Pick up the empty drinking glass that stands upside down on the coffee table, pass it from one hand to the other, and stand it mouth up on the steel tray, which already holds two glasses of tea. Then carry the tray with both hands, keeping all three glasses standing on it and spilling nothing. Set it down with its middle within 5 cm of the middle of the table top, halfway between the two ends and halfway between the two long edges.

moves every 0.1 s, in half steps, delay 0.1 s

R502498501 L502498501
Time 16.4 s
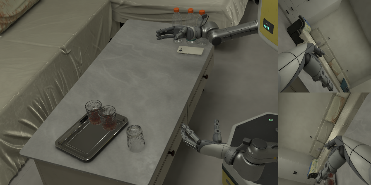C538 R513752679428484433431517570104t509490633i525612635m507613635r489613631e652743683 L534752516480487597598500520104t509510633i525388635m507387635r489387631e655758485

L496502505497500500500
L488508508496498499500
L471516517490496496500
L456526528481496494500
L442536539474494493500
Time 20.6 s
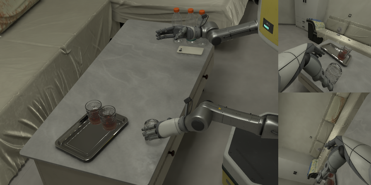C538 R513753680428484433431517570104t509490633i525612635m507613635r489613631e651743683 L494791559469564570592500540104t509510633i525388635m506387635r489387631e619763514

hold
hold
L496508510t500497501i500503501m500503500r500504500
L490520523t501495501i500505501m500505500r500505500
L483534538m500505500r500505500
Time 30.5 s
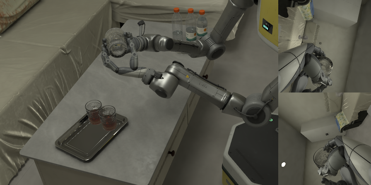C538 R461695585488429431406530486069t512509634i525593635m506596635r489594631e565759656 L464695567469427561595473516087t510500634i525398636m506395635r489396632e587747525

R486492528516498503500t502533495 L517522451488500505500m500501500r500501500e506494415
R478490526523498504500t502533495 L518522441483498507500m500502500e505484398
R470488519527498505500t502533495 L515516444478498510500e499472395
R462486507529498507500t502533495 L510504455472500513500e490464406
R457484494532498507500t502533495e431428554 L504492471470500513500e482458423
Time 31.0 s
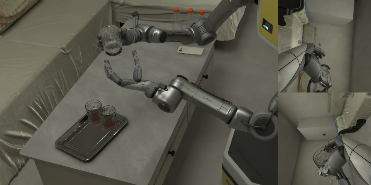C538 R455694591491443418405529490069t512509634i525593635m506596635r489594631e557750673 L467701555472435571596482521089t510501634i525397636m506396635r489396632e589745504

R454482489532500507500t502533495e430424543 L498480487468498515500
R455482487532500507500t502533495e434422535 L495472496467498513500
R455484487532498507500t502533495e435420528 L494470500466498515500
R455482487532498507500t502533495e438414525 L494468498466498515500
R457482486532498507500t502533495 L496468499467500513500
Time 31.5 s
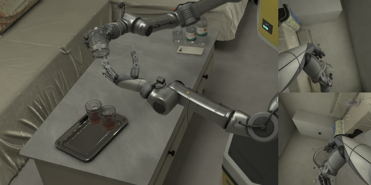C538 R443692587496468405403524496069t512509634i525593635m506596635r489594631e540730684 L466696553478456587597501525088t510501634i525397636m506397635r489396632e584735489

R455482484533500505500t502533495 L496468499467500513500
R455482484533500505500t502533495 L494468500467498516500
R457482486532498507500t502533495 L493468505467498516500
R457482486532498507500t502533495 L494466510467498513500
R457482486532500507500t501533495 L494464513467498513500
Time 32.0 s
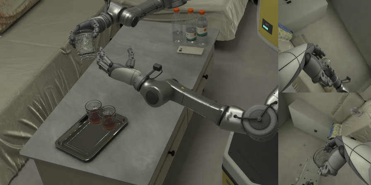C538 R430690583499496400402519501069t512509634i525593635m506596635r489594631e526705688 L463690555481481596595521523088t510501634i525397636m506397635r489396632e577721480

R458482484533500505500t501533495 L494464516466498515500
R461484484533500505500t501533495 L491464519466498515500
R467482487532498507500t501533495e464422468 L490462523467498513500
R469484486532498507500t501533495 L490462526467498513500
R474482487532500507500t501533495 L493462526467498513500
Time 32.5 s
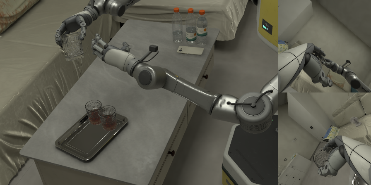C538 R419688580500524403401513504069t512509634i525593635m506596635r489594631e516683683 L460682560480509598591539515088t510501634i525397636m506397635r489396632e571705476

R478484486534500506500t501533495i498482499 L493462526466498515500
R479484487533498505500t501533495 L492462525466498515500
R478484489532498507500t501533495 L490462526467498513500
R478484489532500507500t501533495 L492462527468498515500
R479486487532500507500t501533495 L493464526468498515500
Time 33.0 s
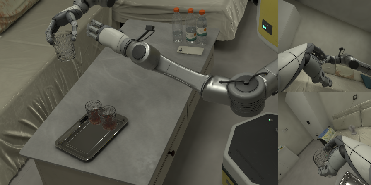C538 R411686577499551414400506505069t512509634i524593635m506596635r489594631e510672674 L456674567475535590585553503088t510501634i525397636m506397635r489396632e564687476

R484486488527498505500t501533495r501495500 L496468523471498512500
R487488491522498506500t501533495 L497472519475498510500
R491490495514500505500t501533495 L498480511483500507500
R497492495510502504500t501533495 L499488507490500505500
R500496497t501533495 L503492503
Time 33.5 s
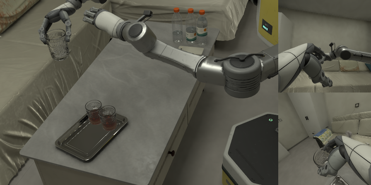C538 R407685576497567426400501504069t512509634i524593635m506596635r489594631e506666665 L454668572471551581580559491088t510501634i525397636m506397635r489396632e560671478

R503496497503500500500t501533495
Rt501533495
Rt501533495
Rt501533495
Rt501533495
Rt501533495 L503500500
R503500500t501533495 L503504500
R503508500t500533495e498510493 L504510498e496510505
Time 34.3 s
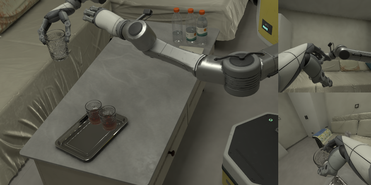C538 R406685575497568427400501504069t512509634i524593635m506596635r489594631e506666663 L454668572470552580580560491088t510501634i525397636m506397635r489396632e560670479

R504516498t500533495e498520493 L504518498e497516503
R504522498t500533495e500522494 L504524498e496522505
R506522500t500533495e498522493 L504524501499500502500e496524505
R504526501t500533495e498532493 L503528500e496528505
R503526500t500533495e497536492 L504528498500500500500e496530505
